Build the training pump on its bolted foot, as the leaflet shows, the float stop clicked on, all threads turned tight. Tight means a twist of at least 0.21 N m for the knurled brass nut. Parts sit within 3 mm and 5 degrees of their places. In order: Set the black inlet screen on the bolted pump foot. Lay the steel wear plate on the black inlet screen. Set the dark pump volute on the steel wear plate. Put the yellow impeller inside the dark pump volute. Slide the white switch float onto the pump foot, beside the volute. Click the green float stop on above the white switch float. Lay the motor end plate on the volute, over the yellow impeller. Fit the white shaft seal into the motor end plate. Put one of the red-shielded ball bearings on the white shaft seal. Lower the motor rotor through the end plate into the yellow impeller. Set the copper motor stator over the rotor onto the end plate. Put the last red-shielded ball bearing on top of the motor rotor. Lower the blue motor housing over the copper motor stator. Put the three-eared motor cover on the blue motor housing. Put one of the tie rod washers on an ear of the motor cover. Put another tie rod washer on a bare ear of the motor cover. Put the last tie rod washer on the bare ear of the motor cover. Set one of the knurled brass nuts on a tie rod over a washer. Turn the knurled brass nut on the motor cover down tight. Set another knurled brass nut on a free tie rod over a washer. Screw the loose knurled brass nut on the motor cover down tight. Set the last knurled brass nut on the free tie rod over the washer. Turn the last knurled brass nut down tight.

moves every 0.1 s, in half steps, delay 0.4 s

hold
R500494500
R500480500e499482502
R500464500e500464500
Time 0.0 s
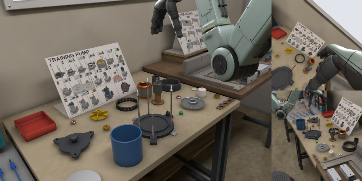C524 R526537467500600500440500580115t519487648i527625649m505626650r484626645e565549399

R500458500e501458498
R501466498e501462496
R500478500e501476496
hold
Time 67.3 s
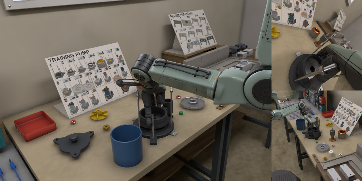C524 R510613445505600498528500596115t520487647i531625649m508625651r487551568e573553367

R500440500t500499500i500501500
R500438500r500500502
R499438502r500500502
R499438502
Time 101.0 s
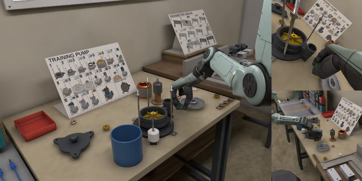C524 R543619468500600500422500562007t519542649i531568650m507569650r486552567e573553367

R510412500498474503500
R506420495497466500500
R490428480497462500500
R475432466496462502500
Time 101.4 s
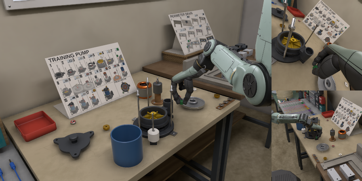C524 R544607468500600500419500559007t519542649i531568650m507569650r486552567e573553369

R459434452497464500500
R447436440497464500500
R440444433497464500500
R439452432497464500500i498490496
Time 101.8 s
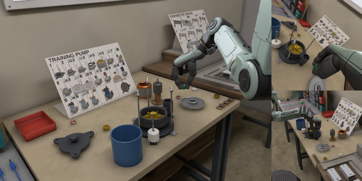C524 R543590464499600500407499537007t519542649i531568650m507569650r486552567e573553375

R438464429496464502500
R438478426498464503500
R444498425498464503500
R448516426496462502500
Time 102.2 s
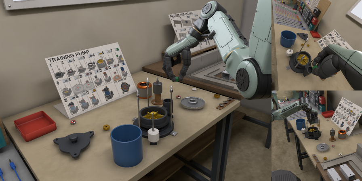C524 R531576451500600499401500511007t519542649i531568650m507569650r486552567e572553375

R450534427496462502500
R453548430496464502500
R461560438496468502500
R470568453498476503500
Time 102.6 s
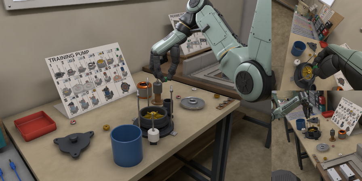C524 R519573435500600498401500484007t518542649i531567650m507569650r486552567e571553372

R483554472498486503500
R493534490
R498520499
R500512500
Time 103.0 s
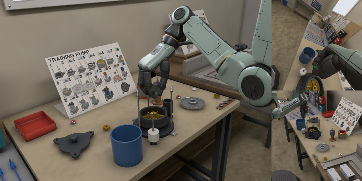C524 R509584421501600496409499459007t518542649i531567650m507569650r486552567e573553367

hold
R501502498
R500502500
hold
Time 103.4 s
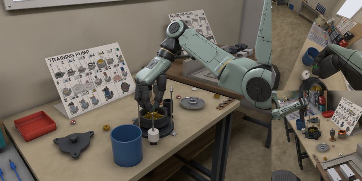C524 R508591419500600495410498456007t518542649i531567650m507569650r486552567e574553366

hold
R500500500t504517494m500493497
hold
hold
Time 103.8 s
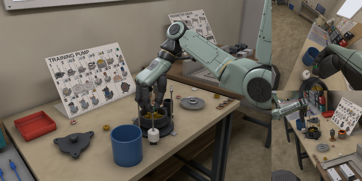C524 R508592419499600495410498456007t518542649i531567650m507569650r486552567e574553366

R503506500503500500500
R503514500504500501500t503512497i498492497m500495498
R500516500
R500516500
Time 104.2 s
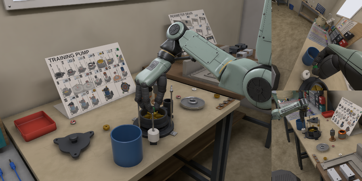C524 R508592419499600495410498456007t519542649i531567650m508569650r486552567e574553366

R500516500
R500516500
R502514501
R502518501t502515496
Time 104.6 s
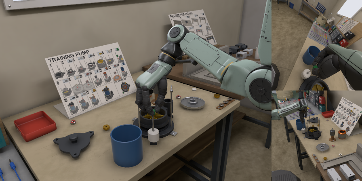C524 R508595419499600497410498456008t519541649i531567650m508569650r486552567e574553364

Rt502516496i498491497m500494498
R502516501t503517495i498490497
Rt502518494i499491497m500493497
hold
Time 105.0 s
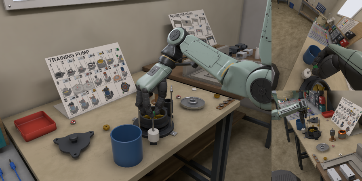C524 R508597419499600498410498456007t519541649i531567650m508568649r486552567e575553364

R500510500
R501504498
R501498498
R500496500
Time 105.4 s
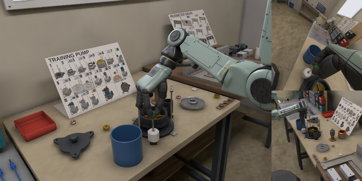C524 R508598419499600498410498456006t520543649i532567650m508568649r486552567e575553364

R500494500
R501492498
hold
R498492499
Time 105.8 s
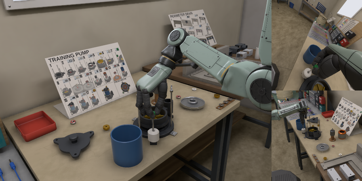C524 R508597419499600497410498456006t520543649i532567650m508569649r486552567e575553364

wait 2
R501496498t501512496i498493497m499494497
Rt500504499i499498499m500498499
R500486500t500499500i500501500m501500500
R500474500m501501500
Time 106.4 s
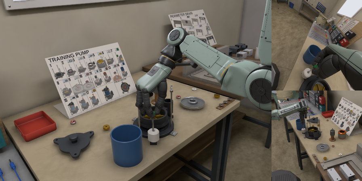C524 R508597419499600497410498456006t520542649i532567650m508569650r486552567e575553364

R501468498
R501472498t500499500i500501500m499501500r500500501
R500486500t500496500i499506500m499505500r500498505
R499496502t500493500i499509500m500508500r500499506
Rt500494500i499509500m500507500r500499506
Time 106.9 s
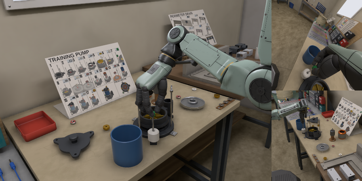C524 R508593419499600498410498456009t520541649i532568650m509570650r486552567e574553365

Rr500499506
Ri500502500r500498505
Rr500499504
Rt500495501i499507502m500496497
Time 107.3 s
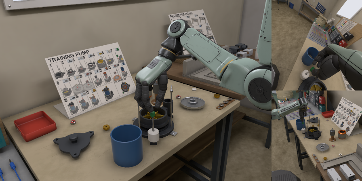C524 R508590419499600497410498456020t520536649i531575650m508576650r486551572e574553365

Rt500481502i497522503m499482483r500500501
Rt500466501i495533501m499475463
Rt500463498i492534497m499481450r500499501
Rt500472496i493524495m501492465
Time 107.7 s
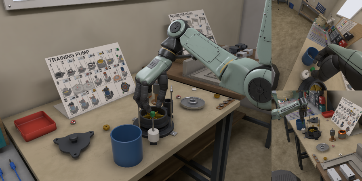C524 R508590419499600497410498456026t519534649i531579650m508578650r486549578e574553365

Ri494512496m501499484
Rm501500494
Rm500501495
Rm500501496
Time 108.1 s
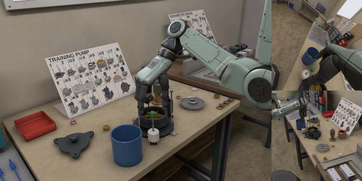C524 R508590419499600497410498456069t519497650i524618651m507552602r486548580e574553365

hold
hold
hold
hold
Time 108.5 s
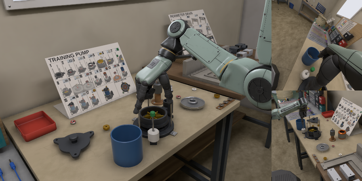C524 R508590419499600497410498456080t519487647i520621650m508552591r486548580e574553365

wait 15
R502482507t500507501i500498500
R507462518502504501500t500511501i500495500
R517452540504510501500t500512501i500493500
R528452563506514499500t500511501i500494499
R537462578506516499500t500510500
R544478585504516498500t500510499i500495499
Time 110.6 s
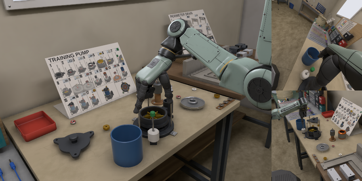C524 R508587420499600498410498456074t519491648i520618651m508553590r486548580e573553367

R551498586504514498500t500510495i499493500
R557516588504512498500t492505487i500491495
R559538582501508498500t498502496i500490489
R558546573498506499500t499495505i501492487
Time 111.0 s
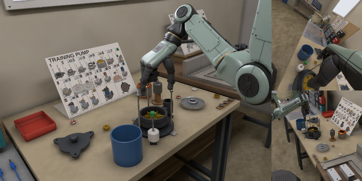C524 R515578434498600501406499466051t524510649i520609650m508553590r486548580e570553375

R558550566498504499500
R559554564500504497500t500498504i501498497
R559556564t500509492i500498503m500500499r500500499
R558554566500502497500t500504494i500499498m501500500r500501500
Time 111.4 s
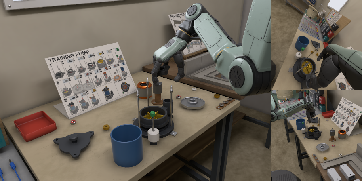C524 R527583452498600502403499474039t521516641i520596642m508553590r486548580e571552384

R560552567t499501493i500499495m500500501r500501500
R560552567501502498500t501501492i501499495m500500501r500500501
R560550567501504498500t501504491
R556550565501504498500t500504497i500499500m500500499
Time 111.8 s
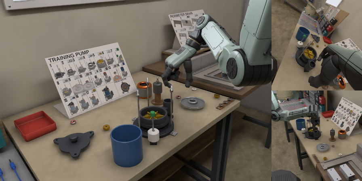C524 R540595466499600500403499477036t521518644i521592638m508553589r486548579e573549395

R548554556t500504502i501495499m500500497r500500498
R539556544502502497500t500500499i500499500m500500499r500500499
R524544528t501499497i500502500m500500501
R508528509r500500501
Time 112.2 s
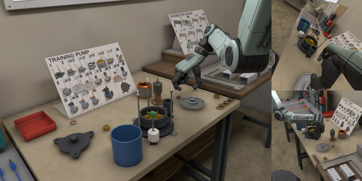C524 R554606481499600499402499479032t521520634i521591633m508553590r486548580e577544409

R500516500t501500498
R498510499t500500499
R500506500500500500500
R500504500
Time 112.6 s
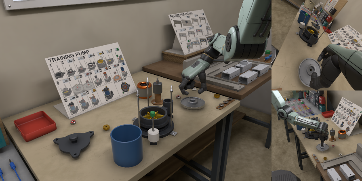C524 R561617489500600499402500480031t521521633i522590633m508553589r486548579e580539418

hold
hold
R500500500
hold
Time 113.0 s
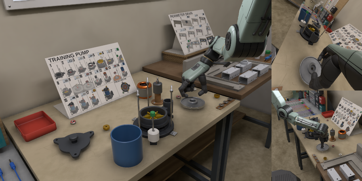C524 R561619489500600500402500480032t521521631i522591633m508553590r486549580e580539419

R500502500
R498514499
R498526499
R498530499
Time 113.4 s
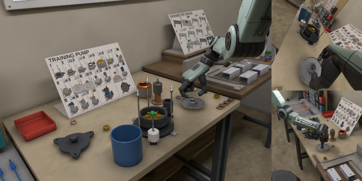C524 R561619489500600500402500480032t521521631i522591633m508553590r486549580e580539419

R499528502
R500522500
R500514500
R500506500
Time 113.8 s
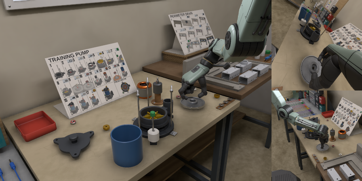C524 R561623489500600500402500480032t521521631i522591633m508553590r486549580e580538420

hold
hold
Rt500503497i500497498
Rt501505497i501495498
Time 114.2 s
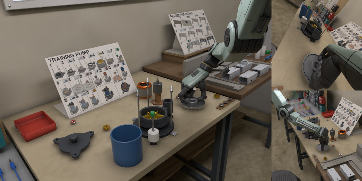C524 R561627489500600500402500480032t521521631i522591632m508553590r486549580e580537422

Rt501505498i501495499
Ri501495500
R501502498t500501501i500497499m500500499
Rt500509499i501490497m500500497r500500497
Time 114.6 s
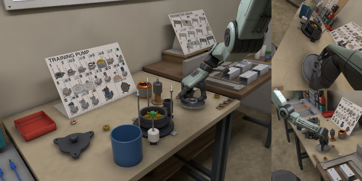C524 R560627489500600500402500480029t521523630i522590631m508553590r486549580e580537422

Rt501517496i503483493m500499496r500500496
Rt501519495i503482493m500500496
R500500500t502521493i503480493m500500496r500500497
Rm500500496r500500497
R500496500m500500496r500500497
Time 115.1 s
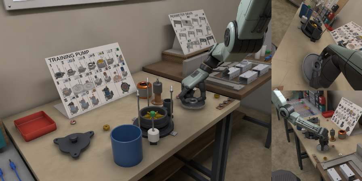C524 R561627489500600500402500480024t522526629i522586630m508552587r486549577e580537422

R500490500m500500496r500501497
R500482500m500500496r500501497
R500476500
R498474499m500501497r500501497
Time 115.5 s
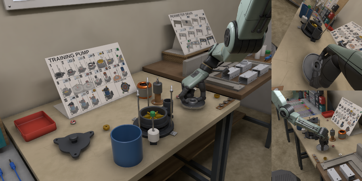C524 R561627489500600500402500480024t522526629i522586630m508552582r486549573e580537422

R500474500
R500480500
Rt502520492m500501499r500501498
hold
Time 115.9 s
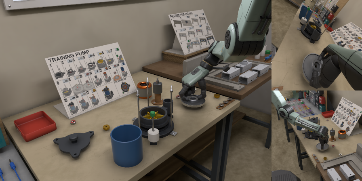C524 R561623489500600500402500480024t522526630i522586630m508553577r486550570e580539419

hold
hold
R490480493
R480460483500502500500
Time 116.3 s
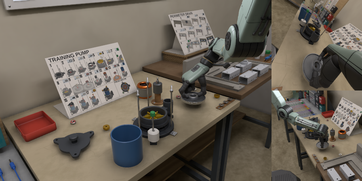C524 R561620489500600500402500480024t522526629i522586630m508554576r486551567e580539419

R468444473
R459436464500502500500
R451432458
R444428455497502500500
R440426453497504500500
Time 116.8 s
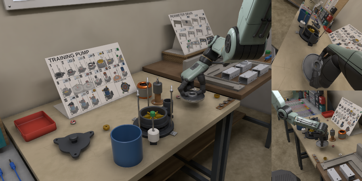C524 R558615487500600500402500481024t522526629i522586630m508554576r486551567e578543412

R440428450
R438428449498502503500
R437428450498504503500
R436432449497504500500
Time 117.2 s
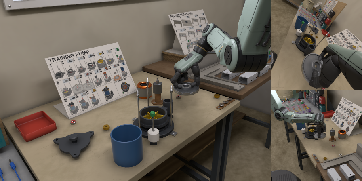C524 R546599477501600500402501483024t522526629i522586630m508554576r486551567e573547401

R434434448497504500500
R432440444
R430450440498502503500
R433470442499504502500
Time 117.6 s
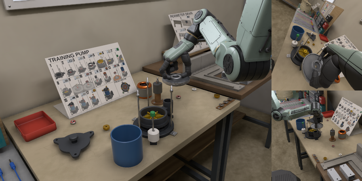C524 R533583466500600500401500486024t522526629i522586630m508554576r486551567e570550393

R438494449
R458524463
R479548482
R492564494
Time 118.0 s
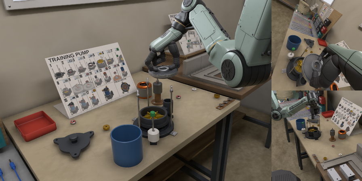C524 R518571454500600499401500488024t522526629i522586630m508554576r486551567e567551387

R498572499499502502500
R502576501
R502574501
R500574500
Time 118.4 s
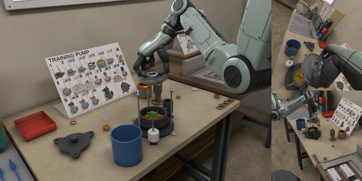C524 R510578447501600499401501489024t522526629i522586630m508554576r486551567e568552381

R500574500
R500558500
R502536501
R503518500
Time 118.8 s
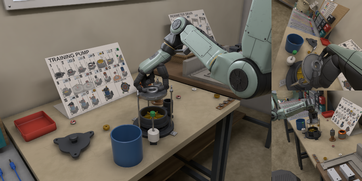C524 R510595447501600498401500489024t522526629i522586630m508554576r486551567e569553377

R501510498
hold
R500502500
hold
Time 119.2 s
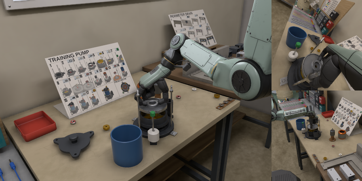C524 R510607447500600498401500489024t522526629i522586630m508554576r486551567e570553376

R500500500
hold
hold
R498506499502498501500
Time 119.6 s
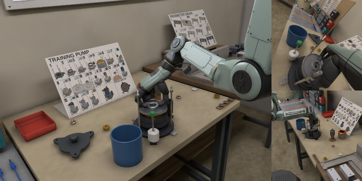C524 R510608447500600499401500489024t522526629i522586630m508554576r486551567e570553376

R498512499
R501514498
R501512498
R500510500
R500508500
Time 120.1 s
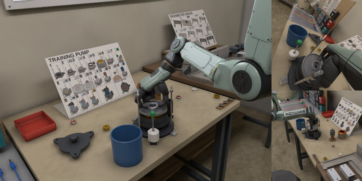C524 R509609447500600499401500489024t522526629i522586630m508554576r486551567e570553375

R500504500
hold
hold
R500504500t501511497i502489497
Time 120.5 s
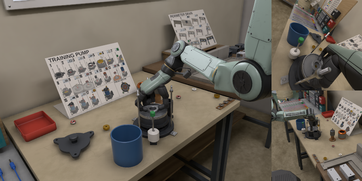C524 R509612446500600499401500489024t522526629i522586630m508554576r486551567e570553375

Rt500500501i500499500
R500504500500500500500t500499500i500501500
hold
Rt500499500i500501500
Rt500498500
Rt499497501i499503501
Rt499497501
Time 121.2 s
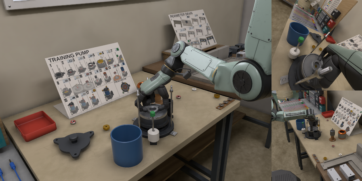C524 R509612447499600499401499489027t522525629i522587630m508554576r486551567e570553375

Rt499497501
Ri499503500
R501496498
R501480498t500498501
R500456500t500500499i500500501m500499503r500499503
R500436500t500501499i500499500m500499507r500497507
R500426500m500500507r500497508
R499424502t501501500m500500507r500499507
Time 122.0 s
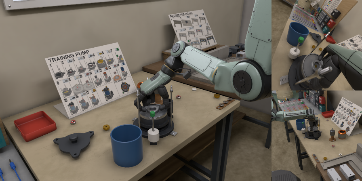C524 R510611446500600499401499489033t521521630i522591630m508554576r486551567e570553375

R499426502t501501500i500499500m500500506r500500505
R500426500m500499506r500500504
R502428504t500503500i500496500
R507438510500502500500t500504500i500495500
